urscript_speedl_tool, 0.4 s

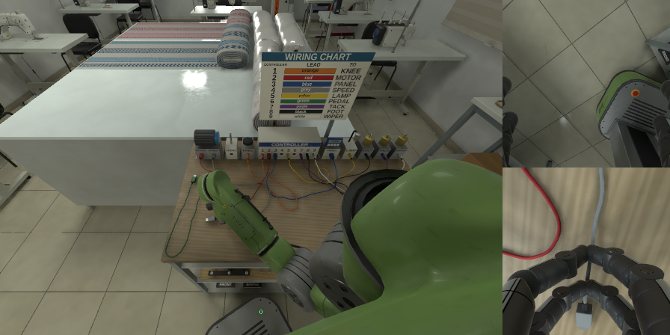R -88 686 342, 4 99 16, 21 14 -97, 0, tips 19 -3 147, 18 6 148, -18 4 148, -18 -5 147. L -566 696 -95, 0 100 0, 61 0 79, 126, tips 18 74 147, 18 -74 147, -18 -74 147, -18 74 147. Base. Head -30 50. Camera 721, 0 76 65, 100 0 0

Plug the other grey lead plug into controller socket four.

speedl(in_tool([-0.004, 0.012, 0.030, -0.01, -0.03, -0.04]), a=5) # right
rq_move(255) # right
set_thumb([0.000, 0.000, 0.000]) # right
set_index([0.000, 0.000, 0.000]) # right
set_middle([0.000, 0.000, 0.000]) # right
set_ring([0.000, 0.000, 0.000]) # right
speedl(in_tool([0.000, 0.000, 0.000, 0.00, 0.00, 0.00]), a=5) # left
rq_move(0) # left
set_thumb([0.000, 0.000, 0.000]) # left
set_index([0.000, 0.000, 0.000]) # left
set_middle([0.000, 0.000, 0.000]) # left
set_ring([0.000, 0.000, 0.000]) # left
set_base([0.000, 0.000, 0.000])
set_head([0.00, 0.00])
